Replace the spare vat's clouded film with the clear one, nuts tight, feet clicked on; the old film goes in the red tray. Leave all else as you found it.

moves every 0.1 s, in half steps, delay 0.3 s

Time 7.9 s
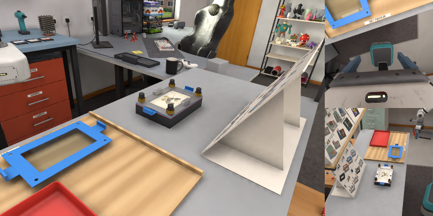C528 R387549365500600500425500434110e340426413

hold
B503500503
B510500510
B519500521
B528501534
B536501546
R503500501 B542502556
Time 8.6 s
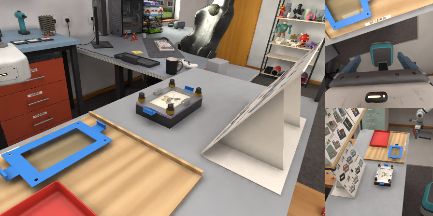C528 R391549364500600500425500433110e344426411

B547503562
B548504566
B546504565
B542506559
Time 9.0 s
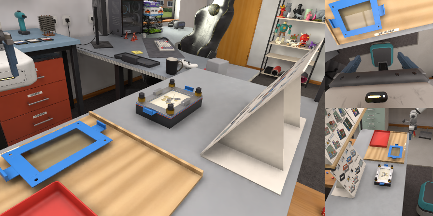C528 R411549360500600500433500426110e359426402

B536507550
B528508536
B518509517
R495498497
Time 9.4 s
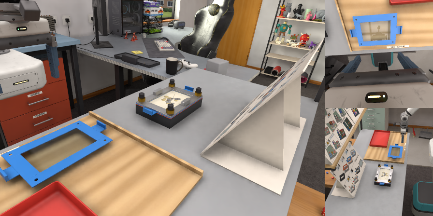C528 R434549362500600500445500416110e376426395

hold
R496498501
hold
hold
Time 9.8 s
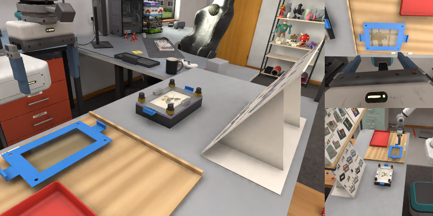C528 R440549362500600500448500414110e380426394

hold
hold
hold
R500500500
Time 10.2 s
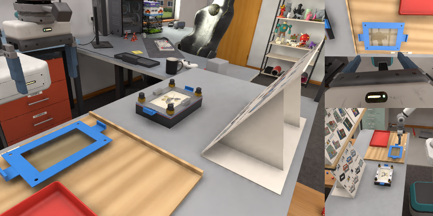C528 R439549362500600500448500415110e380426394

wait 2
R515506514500498500460 B500500500
R531512532500494500460
R548518550500490500460
R560522560500490500500
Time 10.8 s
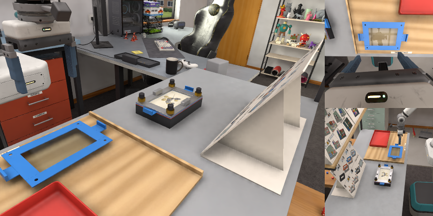C528 R439549363500600500448500415110e381426394

R566524567502488499500
R567524570502488499500
R567524570502488499460
R569526570500488500460
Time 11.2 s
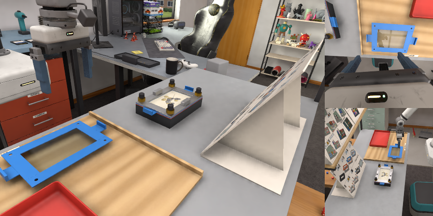C528 R452554375500600500455500411109e390429396

R569526570499486498460
R569526570501488497460
R567524570502488499462
R567524569502488499500
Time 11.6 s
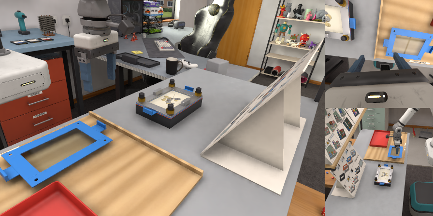C528 R467559390499600499464499407072e403434400

R563524564502488499500
R554522554501490497500
R537520536499494498500
R519520519500496500500
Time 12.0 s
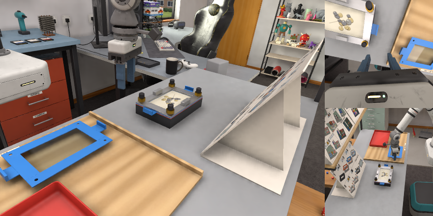C528 R479564403499600500471500404041e414441406

R507512508
hold
hold
hold
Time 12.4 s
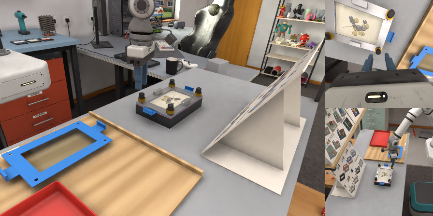C528 R486569410499600500475500403034e419445409

hold
R499518498
R499534498
R499540498
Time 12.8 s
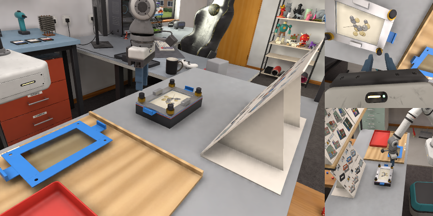C528 R486569410500600500475500403034e419445409

R500530500
R498516501
hold
R500500500
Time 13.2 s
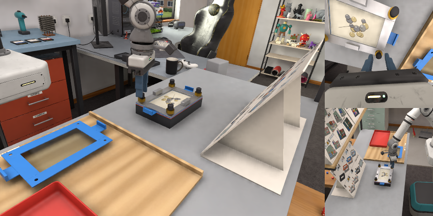C528 R486576409499600500475500403034e423449409

R500500500499502498474
hold
R500498500500500500500
hold
hold
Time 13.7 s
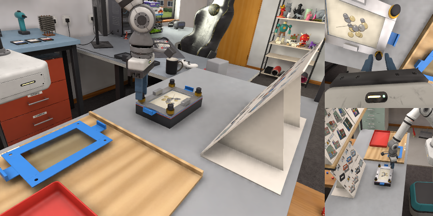C528 R486577409500600500474500403034e423449409

hold
hold
hold
hold
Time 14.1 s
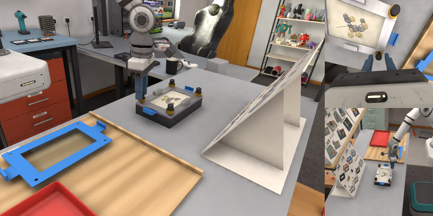C528 R486576409500600500475500403027e423449409

hold
hold
hold
R500486500
R500476500
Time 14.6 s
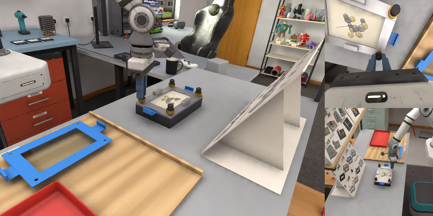C528 R486576409500600500475500403017e423449409

R500478500
hold
hold
hold
R494484496
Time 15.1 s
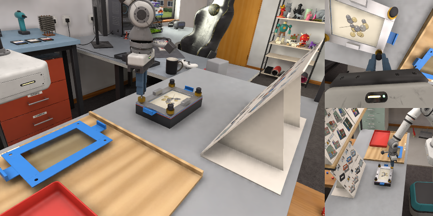C528 R486573409500600500475500403017e421447409

R490474489
R475478470
R460494450
R453508440
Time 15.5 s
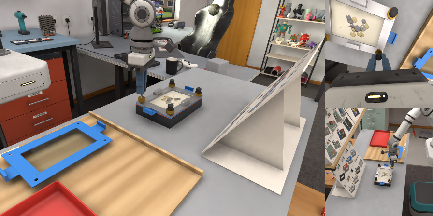C528 R486571409500600500475500403017e419445408

R454522444
R469548464
R486574482
R496580495
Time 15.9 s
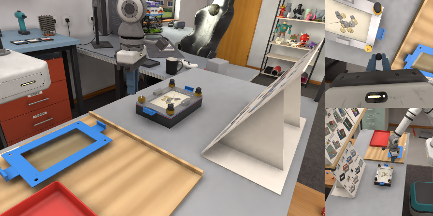C528 R476571397500600500475500403017e415442402

R499570498
R500550500
R500532500
R500514500
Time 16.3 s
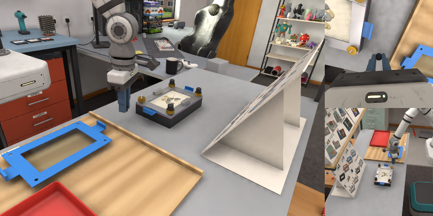C528 R474585395500600500475500403017e424450400

R498504501
hold
hold
hold
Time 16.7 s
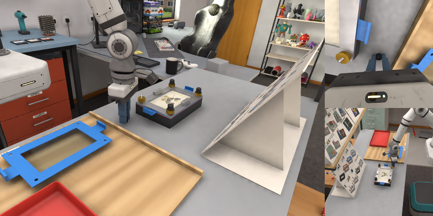C528 R474591395500600500475500403017e427453400

R500500500500500500518
hold
hold
hold
hold
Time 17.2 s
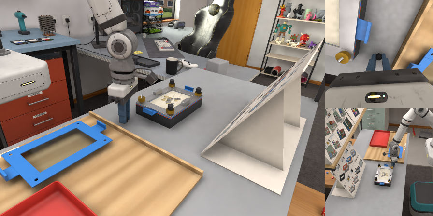C528 R474591395500600500475500403021e427453400

hold
R500488500
R500466500
R500440500
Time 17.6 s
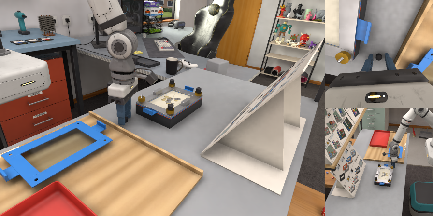C528 R474591395500600500475500403035e427453400

R498418501
R506412500
R521420499
R546444498
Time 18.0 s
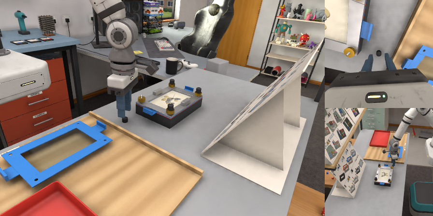C528 R474580395500600500475500403035e420446401

R572470495
R590488492
R599496493
R597500493
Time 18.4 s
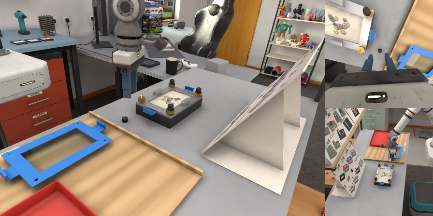C528 R483567394500600500475500403035e417444401

R587502495
R566504495
R539510496
R516512499
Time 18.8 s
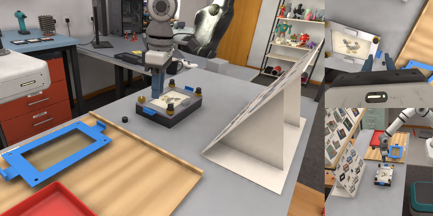C528 R505567393499600500475500403035e428454400

R506508500
hold
hold
hold
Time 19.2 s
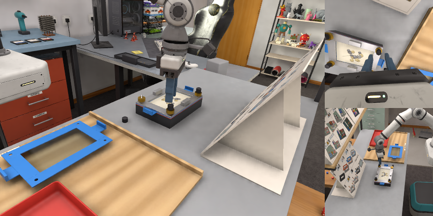C528 R509569392500600500475500403035e432458400

hold
R500516500
R501534497
R501540497
R500530500
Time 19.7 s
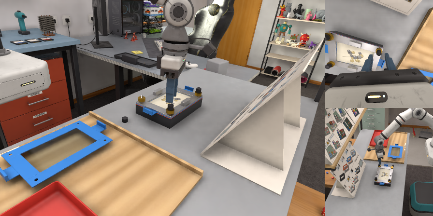C528 R509570392500600500475500403035e432459400

R498516501
hold
R500500500
R500498500500500500474
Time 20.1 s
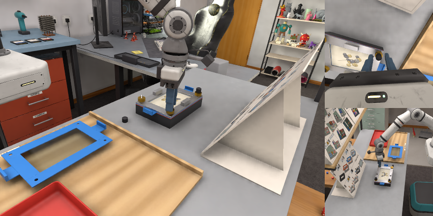C528 R509576392500600500475500403035e435462400

hold
hold
hold
hold
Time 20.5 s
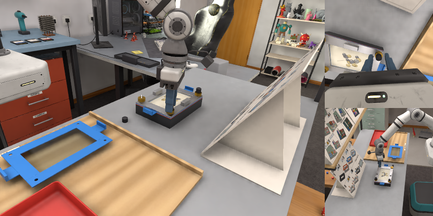C528 R509576392500600500475500403028e435462400

hold
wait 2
R500486500
R500476500
R500476500
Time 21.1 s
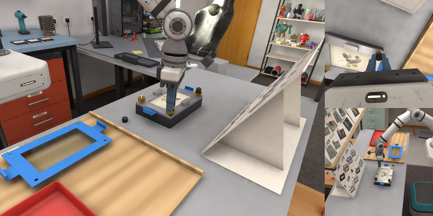C528 R509576392500600500475500403017e435462400

hold
hold
hold
R501486496
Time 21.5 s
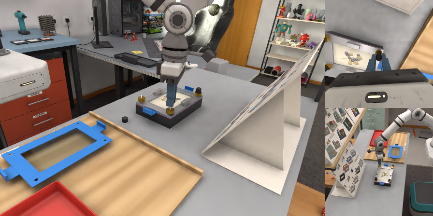C528 R509573392500600500475500403017e433461400

R504476486
R513480464
R521494443
R526510431
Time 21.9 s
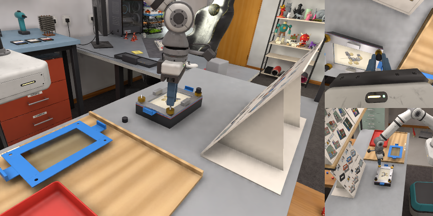C528 R510570391500600500475500403017e433460399

R522522434
R515550457
R508574480
R503580495
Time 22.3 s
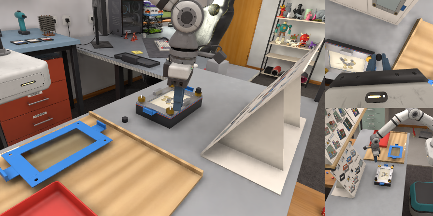C528 R514572378500600500475500403017e436465392

R500568500
R498548501
R500530500
R500514500
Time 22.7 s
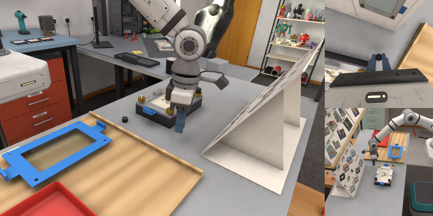C528 R515587375499600500475500403017e441474390

R500504500
hold
hold
R500500500500500500518
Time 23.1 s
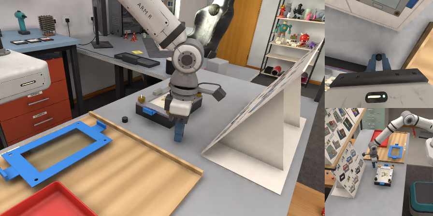C528 R515591375500600500475500403017e442477390

hold
hold
hold
hold
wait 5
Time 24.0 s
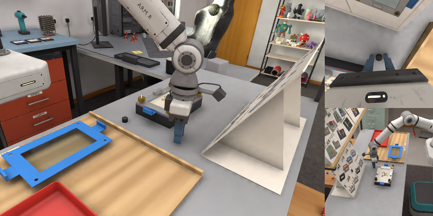C528 R515591375500600500475500403035e442477390

R498488501
R498468501
R500440500
R500420500
R502412508
R506420519
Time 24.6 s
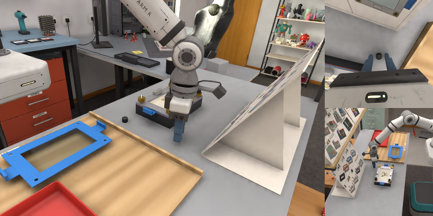C528 R515585375500600500475500403035e440473390

R513442540
R523468564
R531486582
R536496591
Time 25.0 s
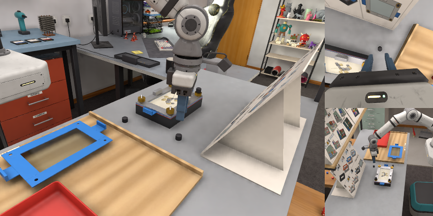C528 R516570378500600500475500403035e436465393

R535500594
R535502594
R535500594
R536500596
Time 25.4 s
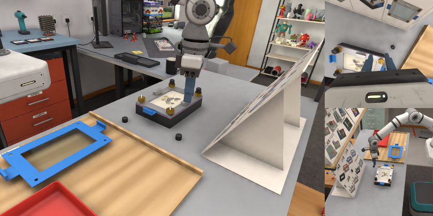C528 R523567395500600500475500403035e440469403

R534500590
R528500579
R521504558
R512512536
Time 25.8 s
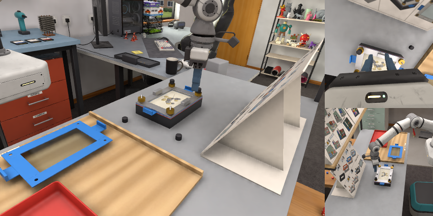C528 R532567417500600500475499403035e444477413

R506514517
hold
R501500502
hold
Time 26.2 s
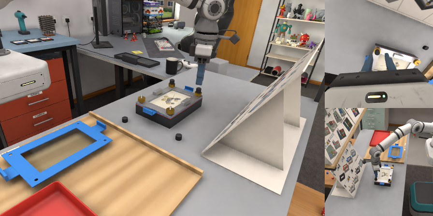C528 R535569426500600500475499403035e446483417

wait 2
R499516498
R501532497
R501538497
R500530500
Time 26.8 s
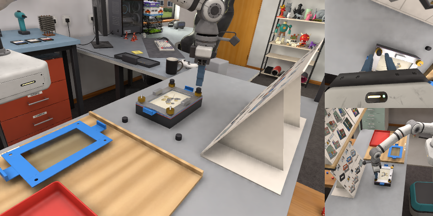C528 R535569426500600500475500403035e447484417

R498516501
hold
hold
R500498500500500500474
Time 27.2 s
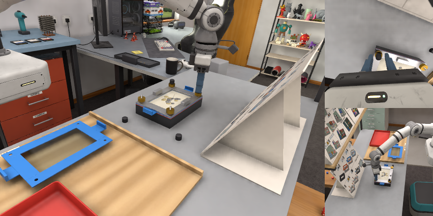C528 R535576426500600500475500403035e448487417

hold
hold
hold
hold
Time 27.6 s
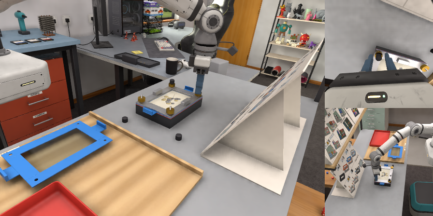C528 R535576426500600500475500403029e448487417

hold
hold
hold
R498486501
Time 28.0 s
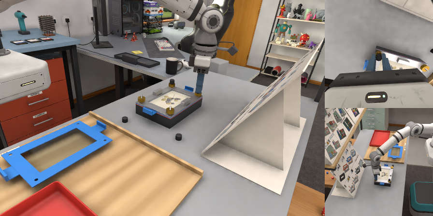C528 R535576426500600500475500403017e448487417

R498476501
R500474500
hold
hold
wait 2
